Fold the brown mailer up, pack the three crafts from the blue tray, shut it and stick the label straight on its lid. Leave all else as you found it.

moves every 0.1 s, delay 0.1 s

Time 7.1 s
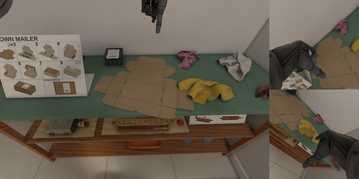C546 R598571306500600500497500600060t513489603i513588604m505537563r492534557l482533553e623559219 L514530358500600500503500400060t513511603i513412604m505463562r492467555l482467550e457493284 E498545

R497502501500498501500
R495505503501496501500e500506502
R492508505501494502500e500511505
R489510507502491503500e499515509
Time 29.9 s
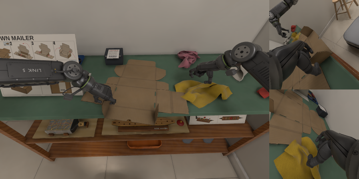C546 R574594362500600500425500566034t514508595i513573597m505536568r492533558l482532551e612565278 L465606337502599514401500516022t513485591i513436592m505464562r492466555l482467550e394532289 E498545

Rt500484506i504512505m499549532r497547542l494535539
Rt500490502i503505501m500537515r497549527l492552524
Rt499496500i502503499m500522501r500535507l495546505
Rt499498500m500510500r501518498l498526494
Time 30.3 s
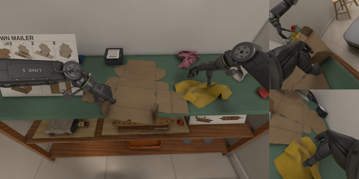C546 R574594362500600500425500566081t514490603i517587605m504582606r489577604l476571592e612565278 L465606337502599514401500516022t513485591i513436592m505464562r492466555l482467550e394532289 E498545

Ri501502500m500506500r501510498l501510496
Rm500502500
Rt500501500i500497501m500499499r500499500 Lt500499500i500501500
R498510501500505500500t500506501i500488501m500493499r500492500l500496502 L500501499t501495500i501505500
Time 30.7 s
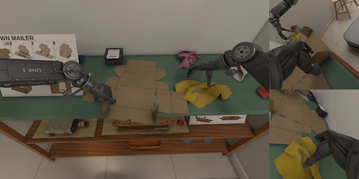C546 R574594362500600500425500566081t513489603i518590604m503589605r490590602l477587586e612565278 L465606337502599514401500516022t513485591i513436592m505464562r492466555l482467550e394532289 E498545

R497525505500511500500t500512501i500485501m500488500r500488500l500492504 L499502499
R496538508500516500500m500487500r500488500l500490504 L499503499i500505500
R496542508500517500500m500494500r500495500l500495502 L499503499t500498500i500505500
R497538506501513500500t500503500i500499500m500499500r500496500l500497501 Li501505500
